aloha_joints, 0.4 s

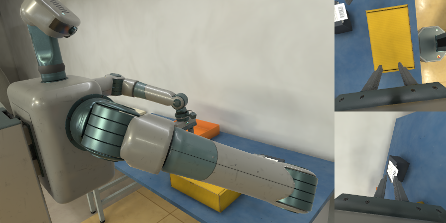R joints 58 39 -95 85 -29 -29 19, 800 -180 115, 87 34 -35, -34 -10 -94, 23. L joints 85 30 -104 91 88 -67 -27, 640 119 159, 1 -14 -99, -100 -4 0, 57. Torso joints 823. Base. Camera -156 -707 751, 61 73 -31, 74 -66 -11
[1.478, 0.524, -1.808, 1.590, 1.541, -1.162, -0.466, 0.45, 1.012, 0.686, -1.654, 1.485, -0.509, -0.506, 0.323, 0.18, 0.823, 0.000, 0.000, 0.000]

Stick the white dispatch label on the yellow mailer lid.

[1.479, 0.523, -1.808, 1.590, 1.542, -1.163, -0.466, 0.45, 0.732, 0.596, -1.359, 1.271, -1.322, -0.477, 0.818, 0.18, 0.822, 0.000, 0.000, 0.000]
